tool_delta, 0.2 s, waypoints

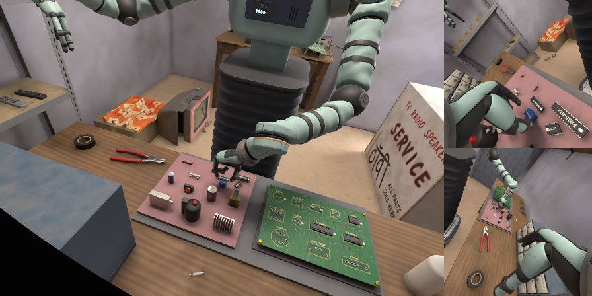R -401 204 649, 0 100 0, 66 0 -75, 81, tips 13 -10 103, 18 89 104, 3 90 105. L 57 464 456, 0 100 0, 93 -1 -37, 20, tips 13 -17 105, 13 -61 106, 5 -36 63. Camera 525, 7 62 78, 99 -11 0

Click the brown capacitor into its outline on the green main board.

R500500500500500501500t500500500m500500500 L500500511500499499501t500500500i500499500m500500500
